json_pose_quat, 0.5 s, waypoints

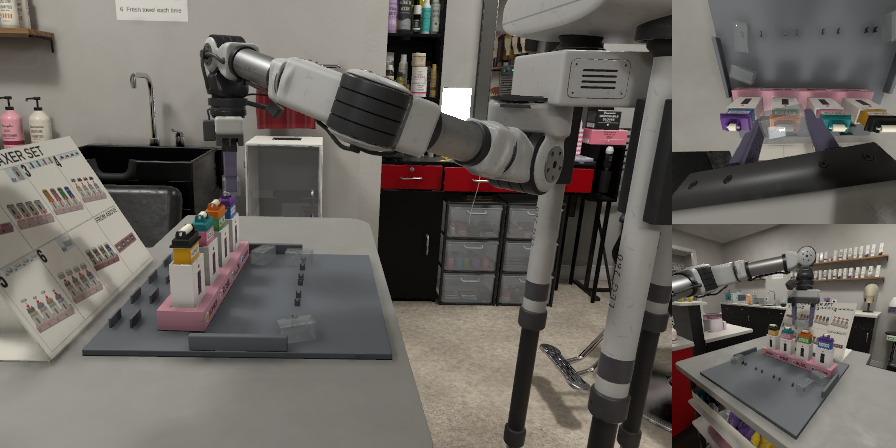R 753 -73 200, -1 0 -100, -19 98 0, 55. Base. Camera 589 871 379, -3 -96 -26, -100 3 2
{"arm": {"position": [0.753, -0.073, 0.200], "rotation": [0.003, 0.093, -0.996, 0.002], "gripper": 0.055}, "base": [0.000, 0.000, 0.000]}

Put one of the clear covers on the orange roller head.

{"arm": {"position": [0.785, -0.072, 0.196], "rotation": [0.000, -0.030, -1.000, 0.000], "gripper": 0.043}}
